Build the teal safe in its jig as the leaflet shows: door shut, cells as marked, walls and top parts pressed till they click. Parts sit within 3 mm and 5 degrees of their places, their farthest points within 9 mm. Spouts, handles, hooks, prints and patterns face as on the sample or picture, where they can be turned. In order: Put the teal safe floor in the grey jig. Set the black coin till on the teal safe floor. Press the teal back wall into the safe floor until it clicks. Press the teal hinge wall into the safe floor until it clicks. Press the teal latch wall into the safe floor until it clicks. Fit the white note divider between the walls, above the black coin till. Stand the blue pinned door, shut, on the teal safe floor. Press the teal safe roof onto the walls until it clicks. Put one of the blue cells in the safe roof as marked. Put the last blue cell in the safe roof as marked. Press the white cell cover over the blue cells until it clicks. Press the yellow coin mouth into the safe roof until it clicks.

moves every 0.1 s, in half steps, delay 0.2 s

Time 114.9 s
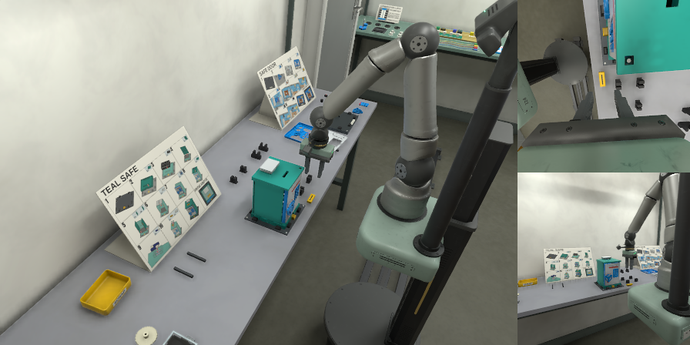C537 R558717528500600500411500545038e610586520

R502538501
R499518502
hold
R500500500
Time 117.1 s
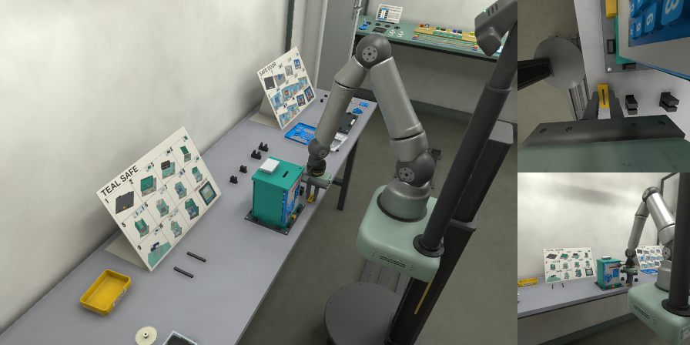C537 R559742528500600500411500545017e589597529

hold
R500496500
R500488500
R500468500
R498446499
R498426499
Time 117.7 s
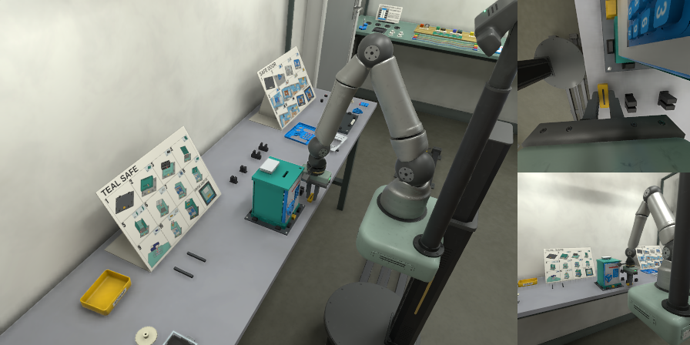C537 R559738528500600500411500545017e593595529

R498412499
R498404496
R493400496
R490400493
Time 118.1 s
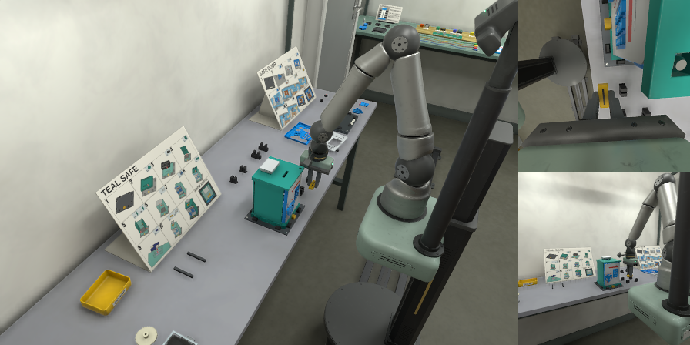C537 R559719528499600500411499545017e610586520

R486402488
R478408483
R470416480
R459436471
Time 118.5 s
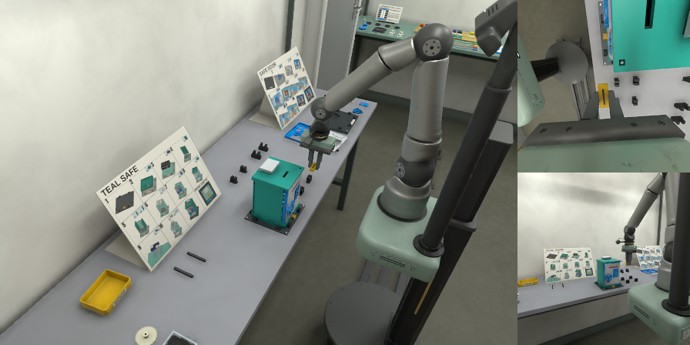C537 R556698525500600500411499545017e620581500

R447458460
R434472454
R426480449
R429494448
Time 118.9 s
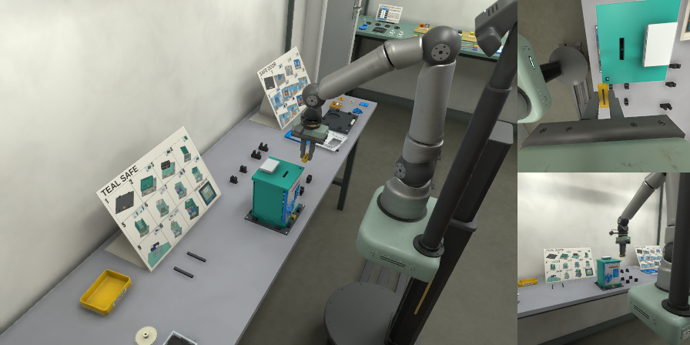C537 R544687517500600500411500545017e620581499

R439508455500502500500e449518567
R459524471
R480536487
R493530496
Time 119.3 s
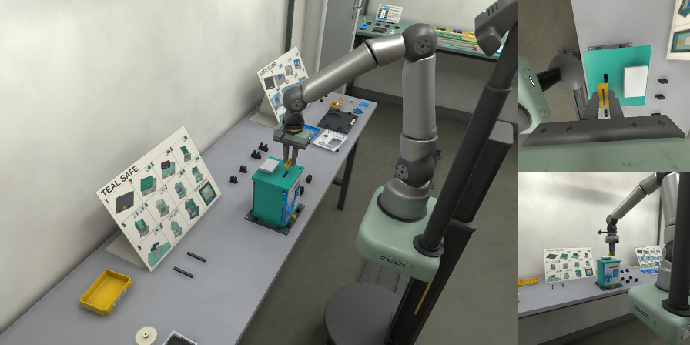C537 R531688508500600500411500546017e609584513

R500516500
R502506501
hold
hold
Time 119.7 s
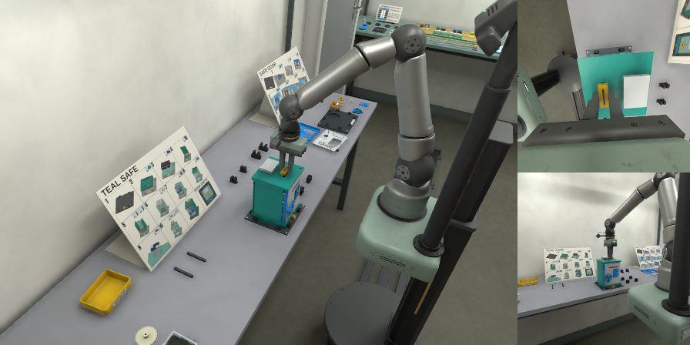C537 R530692507500600500411500546017e607586515

hold
R500504500
R500508500
R500512500
R500512500
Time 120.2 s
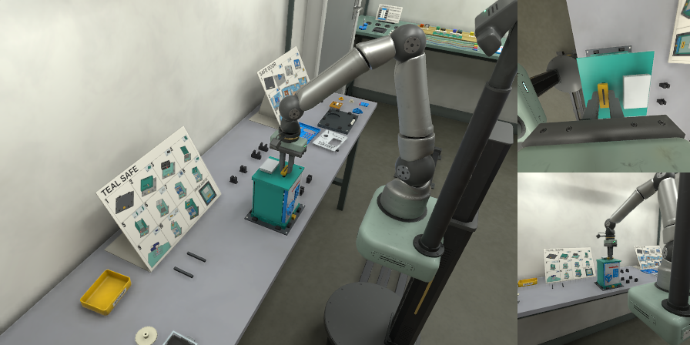C537 R530693507500600500411500546017e606586516

R500508500
hold
hold
hold
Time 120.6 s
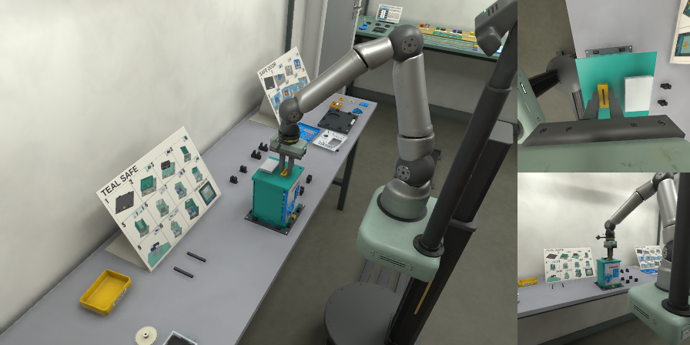C537 R530695507500600500411500546017e605586517

R500502500
R500506500
R500510500
R500516500
R500522500
R500528500
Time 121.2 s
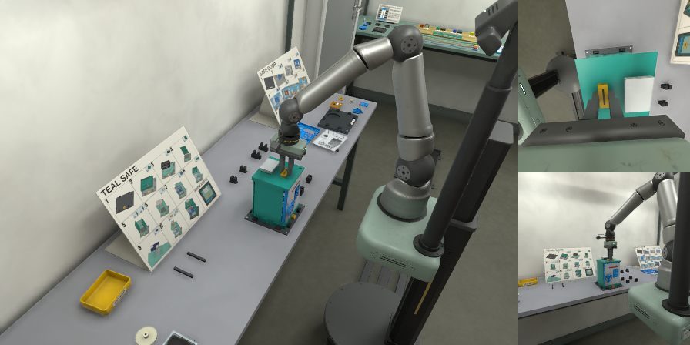C537 R530696507500600500411500546017e605587517

R502532501
R501530503
R501522503
R501512503
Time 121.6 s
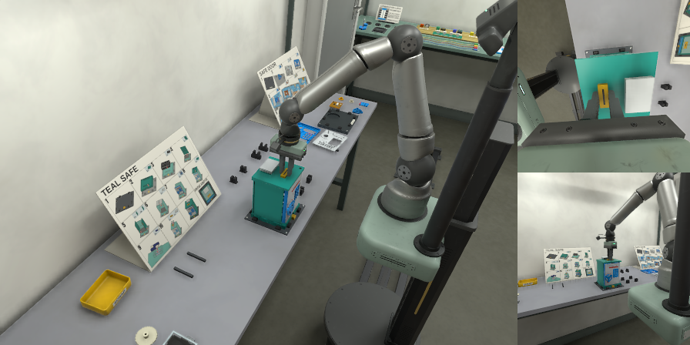C537 R530696507499600500411500546017e604587517

R501504503
R500498500
R500496500
R500494500
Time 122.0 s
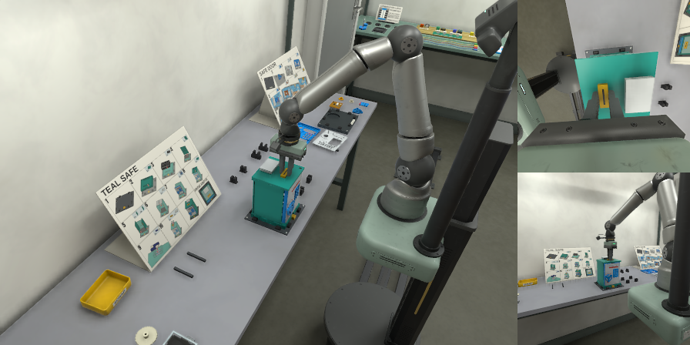C537 R530696507500600500411500546017e605587517

hold
hold
hold
R500500500
R500502500500500500511
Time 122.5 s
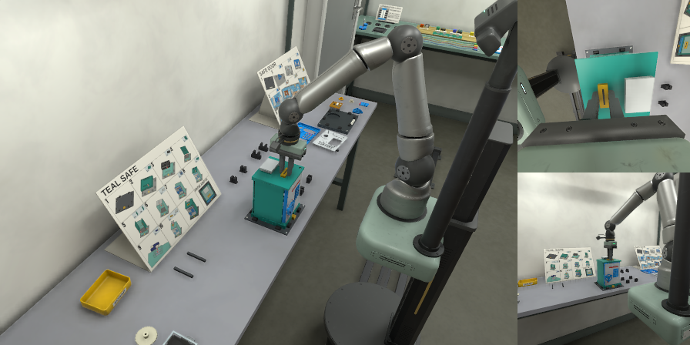C537 R530696507500600500411500546017e605587517

R502502501
hold
hold
R500500500
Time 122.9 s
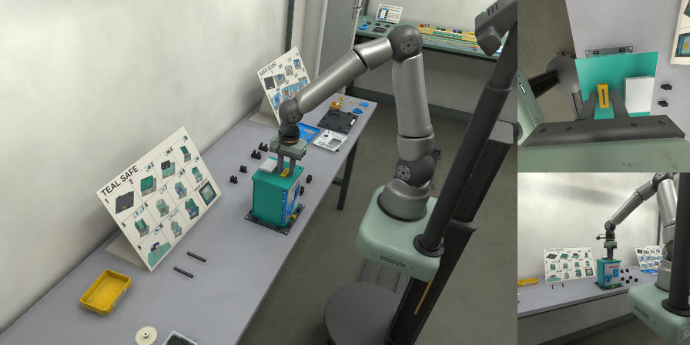C537 R530696507500600500411500545028e605587517

R500496500
R500490500
R501472498
R507456497500500500540
R524450489500500500540
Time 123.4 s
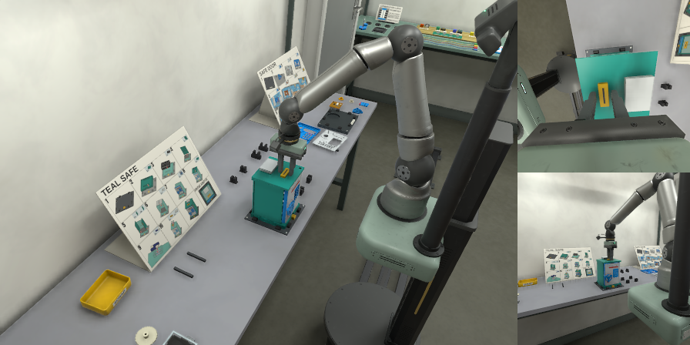C537 R530694507500600500411500545028e607586515

R540452479500500500540
R558460471500500500522
R567470468
R561478469
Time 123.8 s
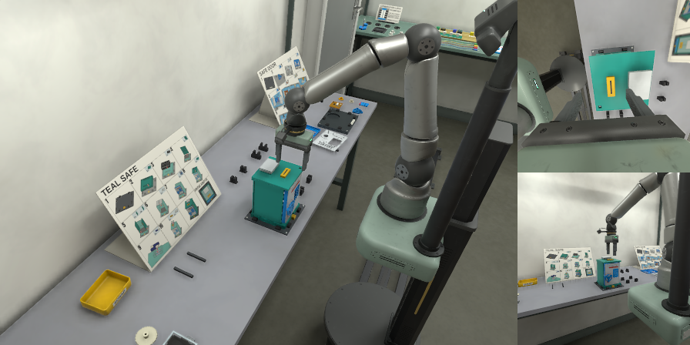C537 R537683504500600500411500545090e619581498

R547484476
R529490485
R514496493
hold
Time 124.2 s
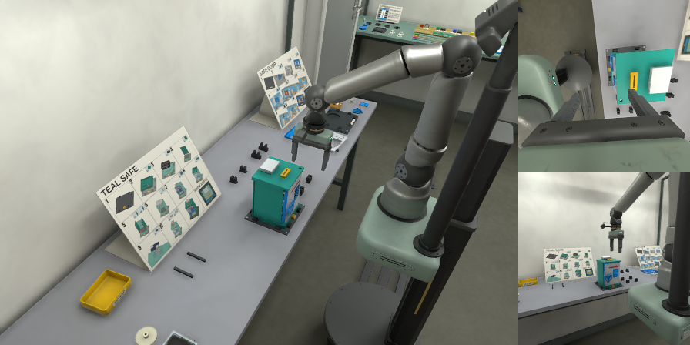C537 R549679498499600500411500545090e629582477

R502500501
hold
hold
hold
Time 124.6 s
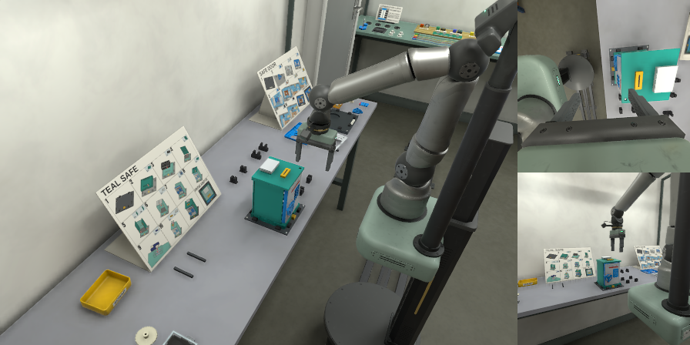C537 R550678497500600500411500545090e630582476

hold
hold
hold
hold
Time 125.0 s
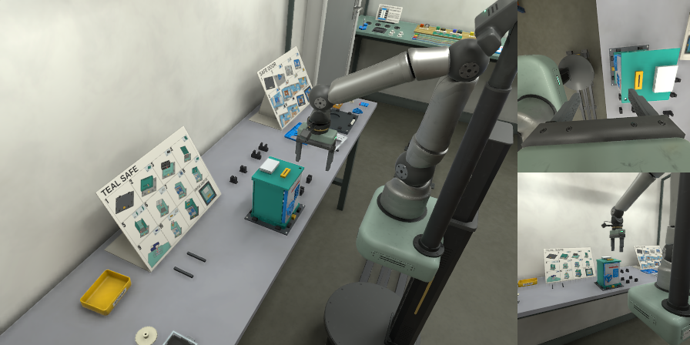C537 R550678497500600500411500545090e630582476

hold
hold
hold
hold
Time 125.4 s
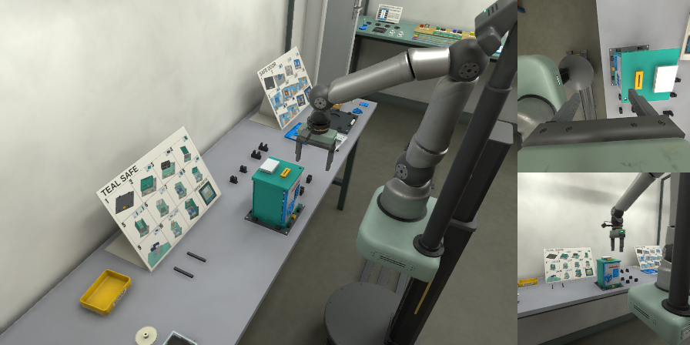C537 R550678497500600500411500545090e630582476

done
